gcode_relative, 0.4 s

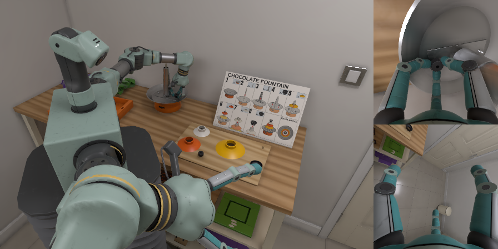R 258 -403 447, 80 19 -57, 46 -81 36, 142, tips 0 -82 147, 71 41 147, -71 41 147. L 463 597 94, -19 17 -97, -93 29 23, 19, tips 0 20 146, 11 -12 143, -15 -6 142. Camera 103 -636 820, 26 76 -59, 95 -32 0

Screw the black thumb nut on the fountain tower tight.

T1 G91 G1 X0.0 Y0.1 Z0.0
T2 G91 G1 X-0.4 Y1.0 Z-0.2 A0.8 B-0.8 C3.5 S4.4
T2 M100 (thumb) 0.0 15.1 8.6
T2 M100 (index) 12.6 -11.2 10.2
T2 M100 (middle) -15.2 -7.0 9.5
